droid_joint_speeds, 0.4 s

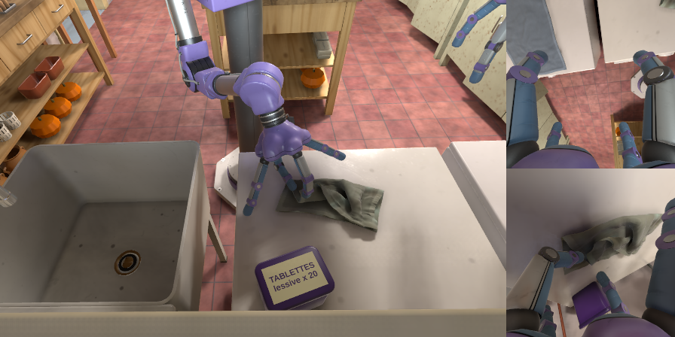R joints 16 4 101 37 -102 35, 689 -271 49, 55 3 -84, 84 -6 54, 42, tips 0 -31 179, 146 0 157, 0 31 179, -144 0 159. L joints 72 -6 48 55 -153 156, 790 221 288, 10 10 -99, 2 -99 -10, 195, tips 0 110 179, 110 0 179, 0 -110 179, -110 0 179. Camera 994 -575 643, -55 32 -77, 54 84 -4

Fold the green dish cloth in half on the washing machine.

[-0.01, 0.07, -0.02, 0.09, 0.11, -0.21, 0.78, 0.000, 0.000, 0.000, 0.000, 0.000, 0.000, 0.000, 0.000, 0.000, 0.000, 0.000, 0.000, 0.00, 0.00, 0.00, 0.00, 0.00, 0.00, 0.00, 0.000, 0.000, 0.000, 0.000, 0.000, 0.000, 0.000, 0.000, 0.000, 0.000, 0.000, 0.000]
